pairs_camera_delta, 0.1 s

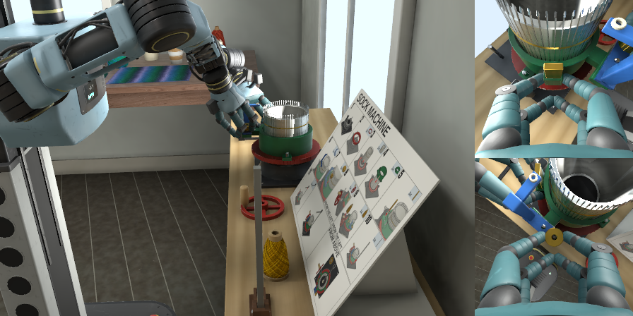R 9 -71 1162, 34 70 62, 66 30 -69, 21, tips 19 -18 130, 19 19 130, -19 6 126, -19 -6 126. L 69 -81 1275, 42 89 -19, -82 28 -51, 19, tips 19 17 130, 19 -19 130, -19 -4 125, -19 4 125. Base. Camera 1321, -4 -91 -42

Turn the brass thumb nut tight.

R: position x=-4 y=-4 z=+8 rotation rx=+1.4 ry=+29.2 rz=+12.6 grip=-14 thumb thumb_x=+0 thumb_y=+4 thumb_z=-1 index index_x=+0 index_y=-8 index_z=-2 middle middle_x=+0 middle_y=-1 middle_z=+0 ring ring_x=+0 ring_y=+1 ring_z=+0 | L: position x=+0 y=-1 z=+0 rotation rx=-0.1 ry=+0.0 rz=-0.1 grip=-15 thumb thumb_x=+0 thumb_y=-37 thumb_z=-22 index index_x=+0 index_y=+52 index_z=-55 middle middle_x=+0 middle_y=+37 middle_z=-36 ring ring_x=+0 ring_y=-37 ring_z=-36 | base forward=+0 left=+0 turn_left=+0.0
